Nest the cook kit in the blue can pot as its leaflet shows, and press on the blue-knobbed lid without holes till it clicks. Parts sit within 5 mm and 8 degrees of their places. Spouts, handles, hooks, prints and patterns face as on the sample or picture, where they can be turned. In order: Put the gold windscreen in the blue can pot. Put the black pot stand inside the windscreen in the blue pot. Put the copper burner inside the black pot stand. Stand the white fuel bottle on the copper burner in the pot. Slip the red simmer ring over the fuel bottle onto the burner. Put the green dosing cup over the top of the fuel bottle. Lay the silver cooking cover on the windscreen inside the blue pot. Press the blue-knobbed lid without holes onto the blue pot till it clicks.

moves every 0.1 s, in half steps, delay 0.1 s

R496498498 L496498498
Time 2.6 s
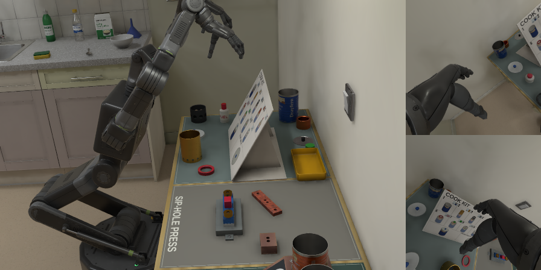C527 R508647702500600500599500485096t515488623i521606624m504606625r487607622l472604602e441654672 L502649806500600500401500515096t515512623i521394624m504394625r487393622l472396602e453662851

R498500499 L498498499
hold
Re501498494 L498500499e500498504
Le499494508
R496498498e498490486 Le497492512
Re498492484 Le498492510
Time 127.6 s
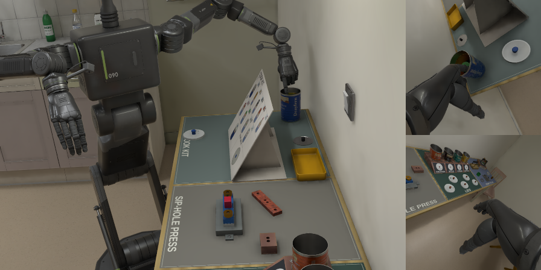C527 R400656558500600500543500410096t515488623i521606624m504606625r487607622l472604602e317617613 L572710773502596527488473596073t509509623i522383619m505459564r490460566l479461559e506619795

L500498496i500502501
L498486499i500504502
L497470503i500505503
L497454503i500500501
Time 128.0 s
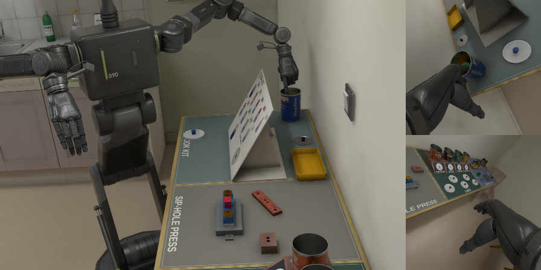C527 R400656558500600500543500410096t515488623i521606624m504606625r487607622l472604602e317617613 L573709773502596527488473596072t509509623i522385620m505459564r490460566l479461559e507619795

L496444500i500497499
L496440498i500496498
L497440501
L500448500e490474498
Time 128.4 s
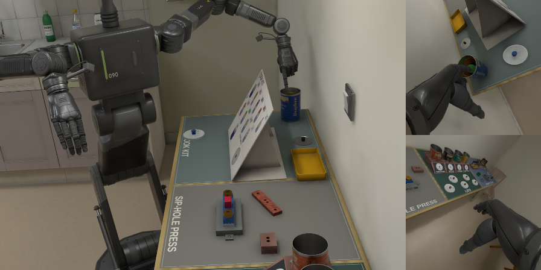C527 R400656558500600500543500410096t515488623i521606624m504606625r487607622l472604602e317617613 L572699774502596527488473596073t509509623i522383619m505459564r490460566l479461559e503614796

L500458500
L499474497
hold
hold
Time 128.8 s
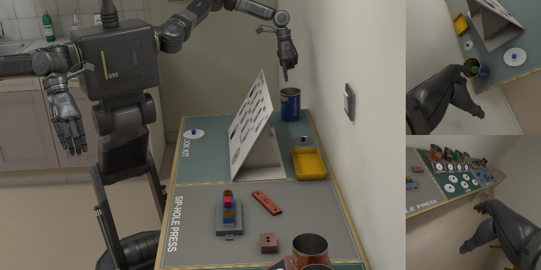C527 R400656558500600500543500410096t515488623i521606624m504606625r487607622l472604602e317617613 L572692774502596527488473596073t509509623i522383619m505459564r490460566l479461559e502610796

hold
L503508493
L507520485
L512534479
L513542475
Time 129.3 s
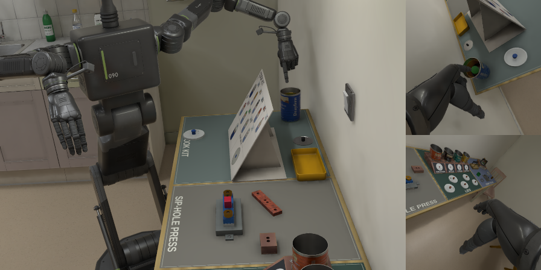C527 R400656558500600500543500410096t515488623i521606624m504606625r487607622l472604602e317617613 L573694773502596527488473596073t509509623i522383619m505459564r490460566l479461559e503611796

L512546477
L511546481
L507536485
L503524488
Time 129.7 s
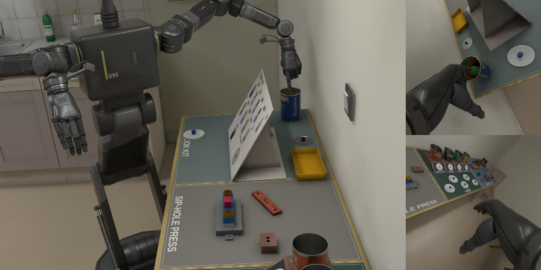C527 R400656558500600500543500410096t515488623i521606624m504606625r487607622l472604602e317617613 L576703769502596527488473596073t509509623i522383619m505459564r490460566l479461559e508616793

L502514490
L503508493
L503506493
L502506495
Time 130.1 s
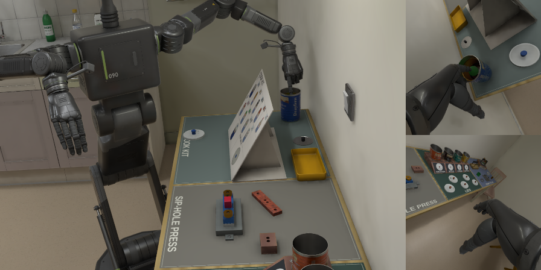C527 R400656558500600500543500410096t515488623i521606624m504606625r487607622l472604602e317617613 L576707767502596527488473596073t509509623i522383619m505459564r490460566l479461559e510618792

L501504494
L499498497
L499484497
L498470499
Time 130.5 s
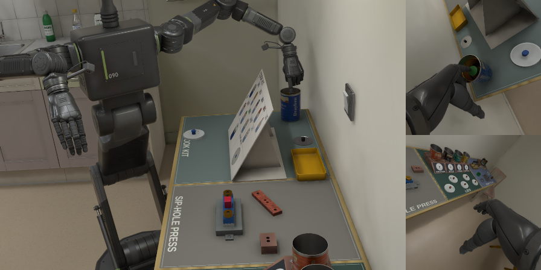C527 R400656558500600500543500410096t515488623i521606624m504606625r487607622l472604602e317617613 L577708767502596527488473596073t509509623i522383619m505459564r490460566l479461559e511619792

L496448498
L498434495497502501500
L500434471490504502500
L502450446483506503500
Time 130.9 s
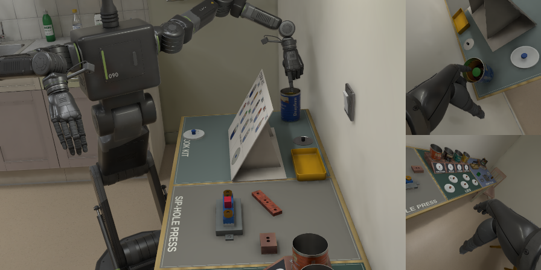C527 R400656558500600500543500410096t515488623i521606624m504606625r487607622l472604602e317617613 L577700767502596527488473596073t509509623i522383619m505459564r490460566l479461559e508616793

L502472426480508504500e516508490
L504488423480508504500
L502496433485506504500
L502498451490504502500
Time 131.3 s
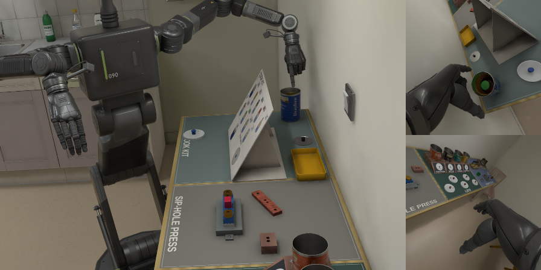C527 R400656558500600500543500410096t515488623i521606624m504606625r487607622l472604602e317617613 L577693754501599515494485599073t509509623i522383619m505459564r490460566l479461559e510617792

L499498473
hold
hold
hold
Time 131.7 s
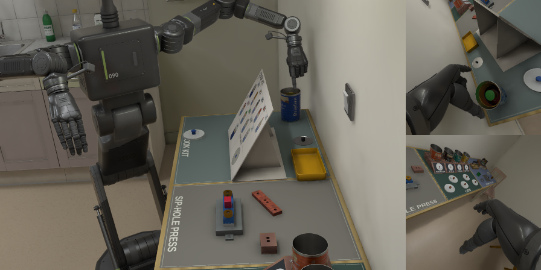C527 R400656558500600500543500410096t515488623i521606624m504606625r487607622l472604602e317617613 L578693747500599511496489599073t509509623i522383619m505459564r490460566l479461559e512618790

hold
hold
L498498484498502499500
L499498469496504498500
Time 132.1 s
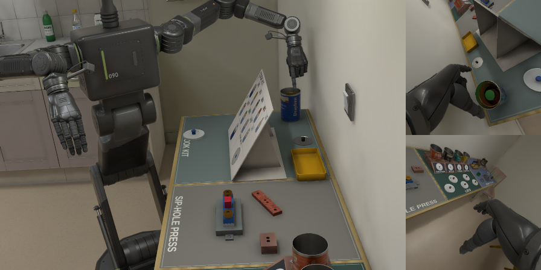C527 R400656558500600500543500410096t515488623i521606624m504606625r487607622l472604602e317617613 L578693748500599511496489599073t509509623i522383619m505459564r490460566l479461559e512618790

L499500445495508496500
L499502425494514493500
L498502407492518490500
L498502398488522488500
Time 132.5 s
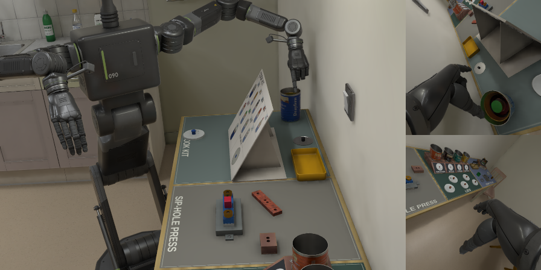C527 R400656558500600500543500410096t515488623i521606624m504606625r487607622l472604602e317617613 L578694736504600507502493600073t509509623i522383619m505459564r490460566l479461559e514620789

L499500401490520489500
L498502411491518491500
L499502434494512495500
L498500455495506496500
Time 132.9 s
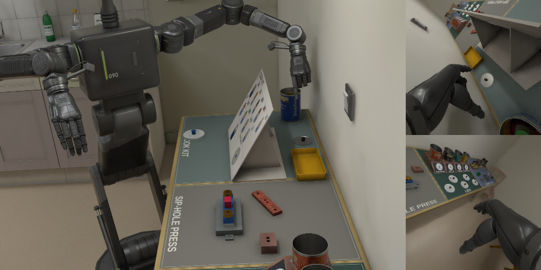C527 R400656558500600500543500410096t515488623i521606624m504606625r487607622l472604602e317617613 L578695717510599499515499599073t509509623i522383619m505459564r490460566l479461559e519624784

L499498478
hold
hold
hold
hold
